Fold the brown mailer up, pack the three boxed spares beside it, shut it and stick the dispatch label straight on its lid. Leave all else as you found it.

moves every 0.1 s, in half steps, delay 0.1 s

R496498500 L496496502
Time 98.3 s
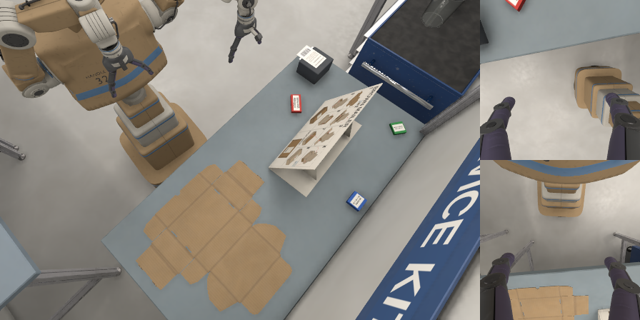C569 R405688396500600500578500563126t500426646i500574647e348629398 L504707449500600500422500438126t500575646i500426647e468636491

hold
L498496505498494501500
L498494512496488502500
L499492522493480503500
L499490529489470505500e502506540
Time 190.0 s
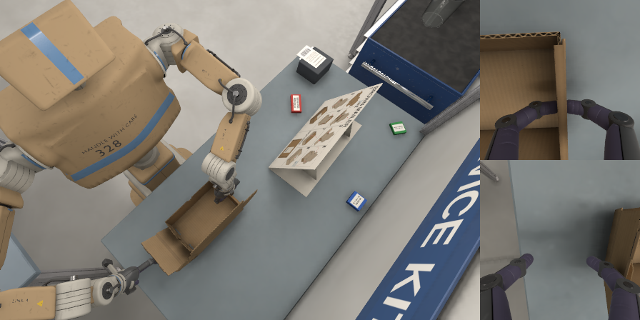C569 R419738246517597517569476568076t500453646i500546646e358652231 L485749312500600500571500570004t500513629i500492630e500651357

R555472558
R553488557
R544494544496500504500
R529496534493500507500
R523494528494500505500
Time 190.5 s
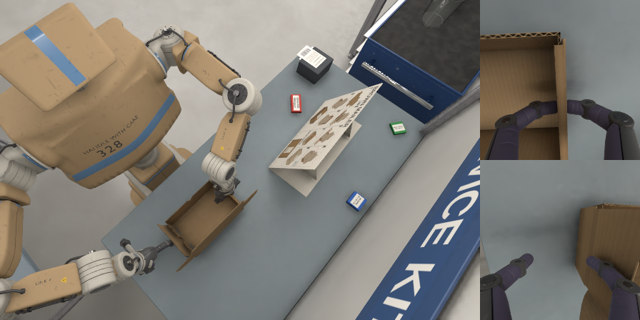C569 R432733258516597516569478569076t500453646i500546646e371649234 L485749312500600500571500570004t500513629i500492630e500652357

R522494526
R520500525
R520506525
R520512522i500504500
R518518522i500503500
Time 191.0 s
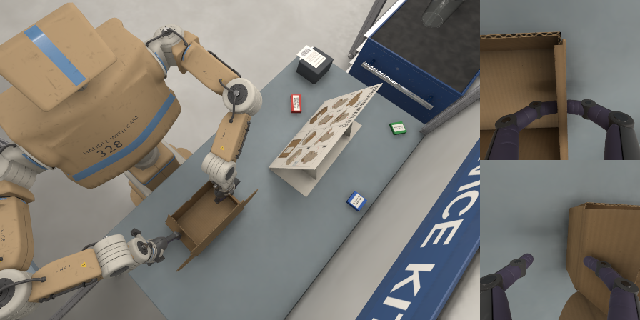C569 R438734264514598513570481569070t500453646i500540646e381649238 L485749312500600500571500570004t500513630i500492630e500652357

R514520517497500503500t500504500i500498500
R512518516494500505500t500510500i500490499
R509516513493500507500t500520498i500477494
R507514510493500507500t500522496i500474490
R504514507494500505500t500524493i500469485
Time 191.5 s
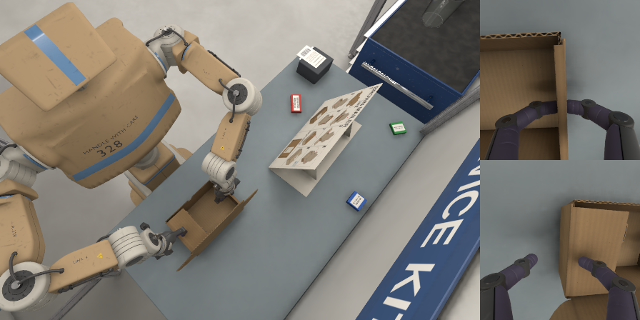C569 R442738268511599510570485570042t500467645i500525642e389651242 L485749312500600500571500570004t500513630i500492630e500652357

R504512507494500505500i500483490
R501512507494500505500t500485498i500527498
R503512509494500505500t500483489i500532498
R503512509494500505500t500481490i500538497
R503512509494500505500t500498492i500526497
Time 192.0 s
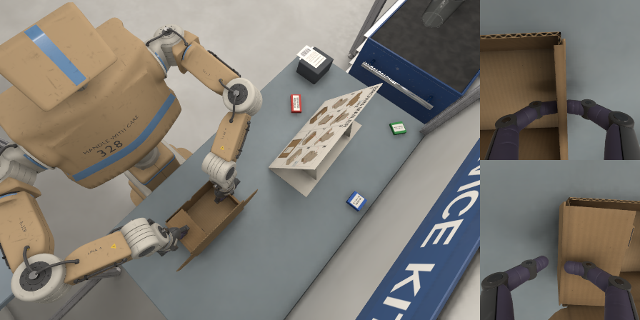C569 R444741270506600506571492570039t500469635i500524629e395652246 L485749312500600500571500570004t500513630i500492630e500652357

R503512506494500505500t500503498i500518499
R503510506494500505500t500501501i500499503
R503508506494500505500t500502500i500490504e526492522
R501506507494500505500t500502500i500488504e525492523
R501504504496500504500t500503499e519494518
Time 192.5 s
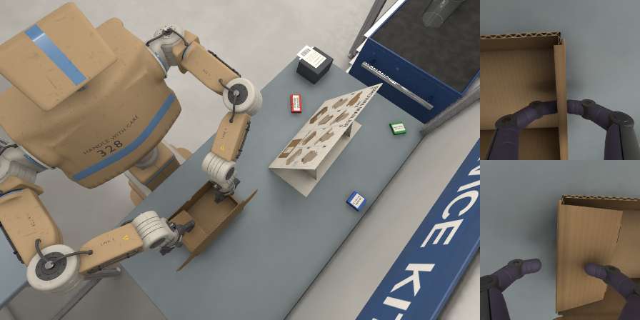C569 R445744271502600501571498571050t500468631i500535629e400651250 L485749312500600500571500570004t500513630i500492630e500651356

R497508503t500502499e511496509
R496512501t500503499i500495500
R499514501t500505499i500496499
R503526506499500501500t500506499i500496499
R505534509497500503500
